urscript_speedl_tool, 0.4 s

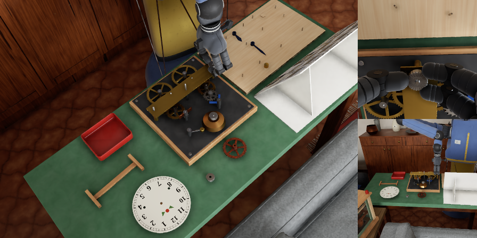R 12 1019 847, 0 100 1, 57 0 -82, 14, tips 0 -22 159, 15 15 160, -15 14 160. Camera 1929, -8 84 53, 100 10 0

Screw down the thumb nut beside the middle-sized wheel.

speedl(in_tool([0.001, -0.001, 0.001, 0.00, 0.01, -0.16]), a=5)
rq_move(228)
set_thumb([0.000, -0.020, 0.007])
set_index([0.000, 0.017, 0.006])
set_middle([0.000, 0.015, 0.003])
